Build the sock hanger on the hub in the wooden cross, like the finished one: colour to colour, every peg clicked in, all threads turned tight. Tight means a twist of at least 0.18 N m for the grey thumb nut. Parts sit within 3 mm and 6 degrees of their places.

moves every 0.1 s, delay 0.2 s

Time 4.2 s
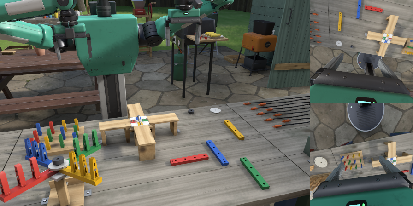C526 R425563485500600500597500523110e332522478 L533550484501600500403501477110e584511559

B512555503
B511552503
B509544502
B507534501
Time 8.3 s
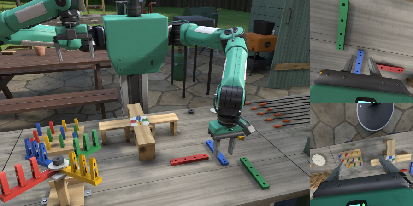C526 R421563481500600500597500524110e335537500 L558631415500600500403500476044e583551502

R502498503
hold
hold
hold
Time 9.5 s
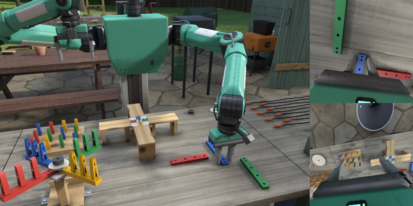C526 R421563481500600500597500524110e335537500 L559639415500600500403500476034e582556501

L501499502499500500466
hold
L501499501500500500500
hold
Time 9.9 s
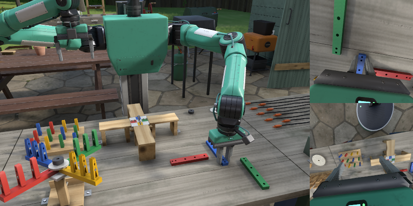C526 R421563481500600500597500524110e335537500 L559639415500600500403500476021e582556502

hold
L500499502
hold
hold
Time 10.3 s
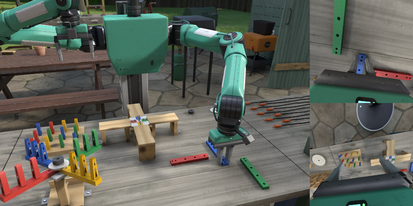C526 R421563481500600500597500524110e335537500 L559639415500600500403500476021e582556501

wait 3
L501498502
hold
L501498502
hold
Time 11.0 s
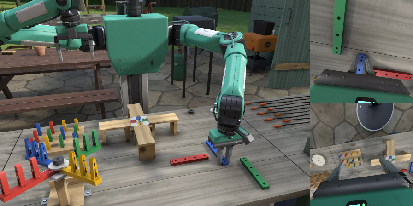C526 R421563481500600500597500524110e335537500 L559639415500600500403500476021e582556502

hold
L498487503
L493474506e500483500
L481469513
L469470522
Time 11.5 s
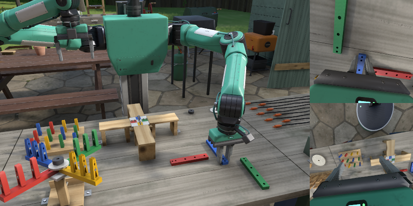C526 R421563481500600500597500524110e335537500 L558634416500600500403500476021e583552502

L464472526
L462473527
L460476527
L458479528
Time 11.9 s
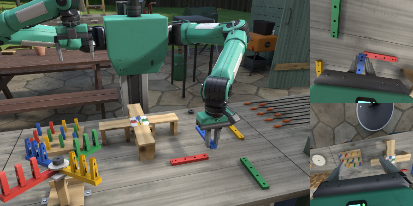C526 R421563481500600500597500524110e335537500 L544623424501600499403501476021e585541505

L457485529e490485498
L456490530e488486497
L456493531e486488496
L455493531e483490495
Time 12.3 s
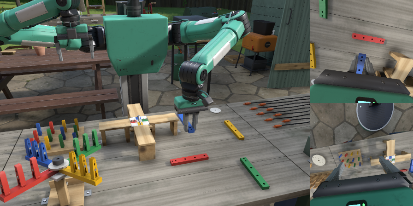C526 R421563481500600500597500524110e335537500 L523615437501600499403501476021e582533505

L455493531e481491494
L455492530e480491494
L456493530e477492493
L457493530e476491494
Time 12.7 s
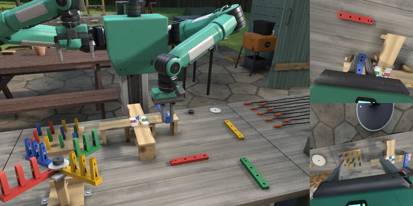C526 R421563481500600500597500524110e335537500 L503612450501600499403501476021e574528503

R501499501 L459493529500500501500e475492494
L463495526e476495494
L474501519e481501494
L485506512e488504495
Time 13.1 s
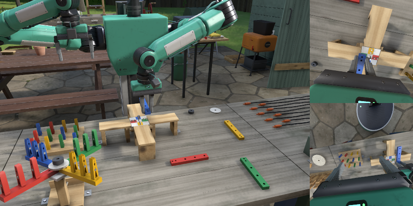C526 R421563481500600500597500524110e335537500 L484610461501600499403500476021e563523500

L494506505e494504497
hold
hold
L501498501
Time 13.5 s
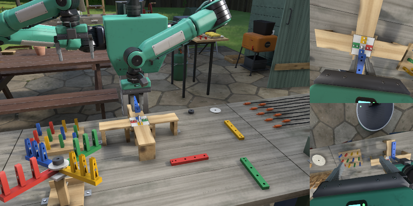C526 R421563481500600500597500524110e335537500 L480612464500600500403500476021e560524499

hold
hold
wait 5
L502507502
L502513502
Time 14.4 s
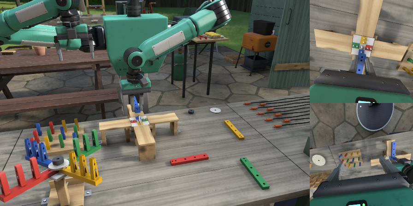C526 R421563481500600500597500524110e335537500 L480612464500600500403500476021e560524499

L502513502
L501509501
L501505500
L501502499
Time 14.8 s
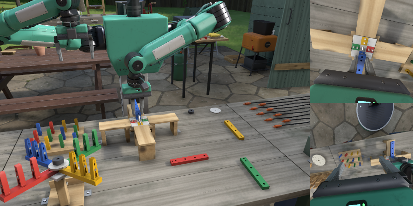C526 R421563481500600500597500524110e335537500 L481618464500600500403500476021e560527498

L501501500
L501502502
L501503502
L500504501
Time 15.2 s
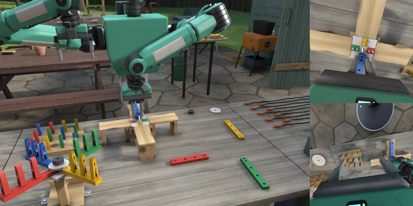C526 R421563481500600500597500524110e335537500 L481619464500600500403500476021e560528497

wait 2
L501501502
hold
L501501502500500500515
hold
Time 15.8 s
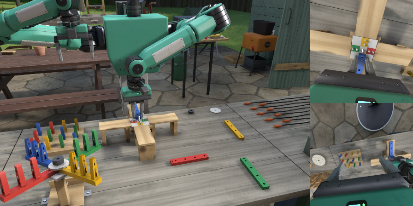C526 R421563481500600500597500524110e335537500 L481620464500600500403500476021e560528497

hold
hold
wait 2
L502487500
L506475497
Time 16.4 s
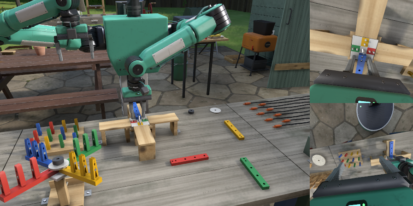C526 R421563481500600500597500524110e335537500 L481620464500600500403500476036e560529497

L518475491
L531482485500500500508e521495508
L540493480e524500508
L544501477500501500500
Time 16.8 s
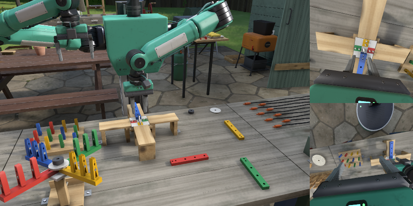C526 R421563481500600500597500524110e335537500 L488611460500600500403500476044e566525500

L545506477
L544508477
L545508477
L545508477500501500500
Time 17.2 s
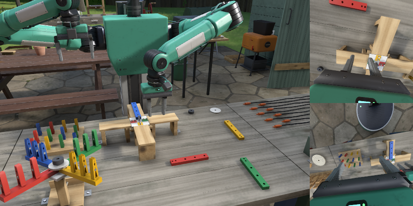C526 R421563481500600500597500524110e335537500 L505613451500600500403500477044e577529504

L545508477e515512504
L545508476e512509504
L545508476e511512503
L545508477500501499500
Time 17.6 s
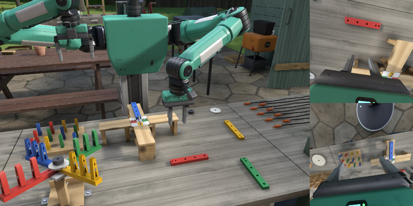C526 R421563481500600500597500524110e335537500 L525616441500600500402500478044e585533507

L545508477
L545508477
L545508477
L544507477499501500500
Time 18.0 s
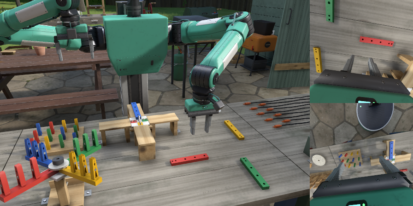C526 R421563481500600500597500524110e335537500 L544621431500600501402500479044e589540508

L544507477
L544508477
L541509479
L535509482
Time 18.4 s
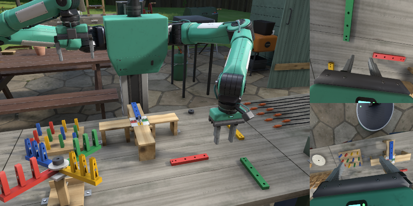C526 R421563481500600500597500524110e335537500 L564624421500600501402500480044e590547507

L524511488
L512512494
L504508498
hold
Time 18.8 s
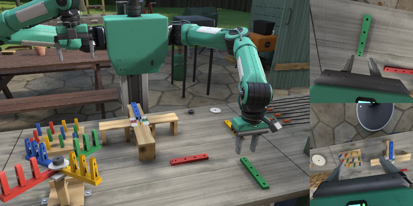C526 R421563481500600500597500524110e335537500 L577629414500600501402500480044e587554504

hold
hold
L500508501500501499500
L500517501500502499490
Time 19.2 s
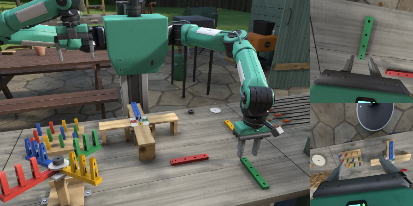C526 R421563481500600500597500524110e335537500 L578631413500600500402500480044e586554504

L500519501
L501514501e494509497
L500508502e494505496
L500504502
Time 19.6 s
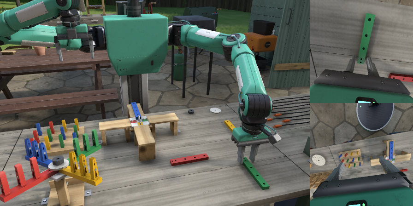C526 R421563481500600500597500524110e335537500 L578638413501600500402501482034e585558503

hold
hold
L501499501499500500466
hold
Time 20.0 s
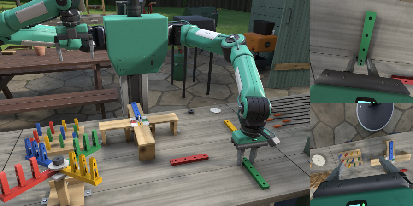C526 R421563481500600500597500524110e335537500 L578640413501600500402501482034e585559503

hold
L500499501
hold
hold
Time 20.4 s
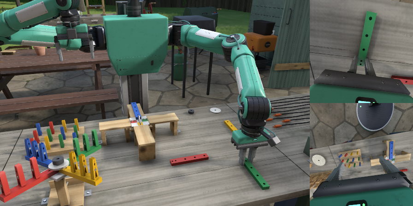C526 R421563481500600500597500524110e335537500 L578640413501600500402501482021e585559503

hold
L498488503
L493478506500499501500
L481476512500493501500
L467482519500486500500
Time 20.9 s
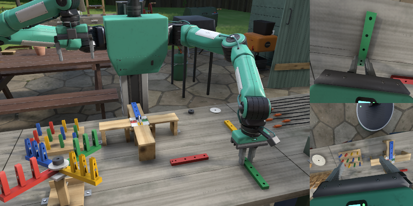C526 R421563481500600500597500524110e335537500 L577636414501600500402501481021e587555504

L459485523500480500500
L456487525500475501500
L456487526500473501500e497478501
L455487526500473501500
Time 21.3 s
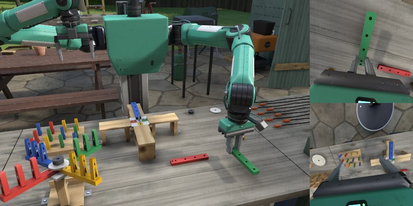C526 R421563481500600500597500524110e335537500 L562629421501600499409501459021e590546507

L455486526501473501500
L455487525501473500500
L455487525500473500500
L455487526500473501500
